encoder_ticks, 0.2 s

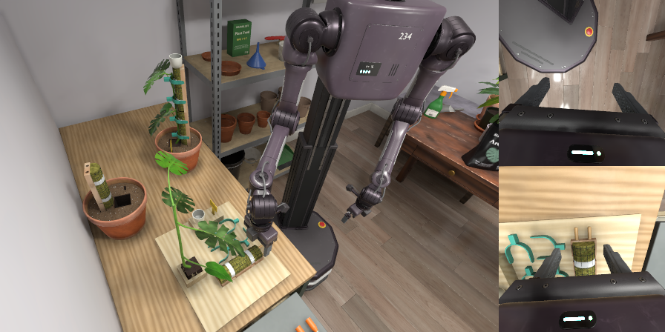R joints -4 0 24 85 -24 -83 57, 392 -336 857, -3 4 -100, 84 55 0, 74. L joints -16 10 -29 60 -7 -57 64, 141 168 666, -27 9 -96, -44 88 20, 110. Torso joints 939. Base. Camera 870 -473 1665, -72 12 -68, 9 99 8
2002,2043,2319,3020,1777,1100,2691,74,1865,2161,1722,2735,1964,1397,2771,110,939,0,0,2048

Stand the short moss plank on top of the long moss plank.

2020,2040,2336,3000,1772,1092,2682,74,1866,2161,1722,2735,1964,1397,2771,110,939,0,0,2048
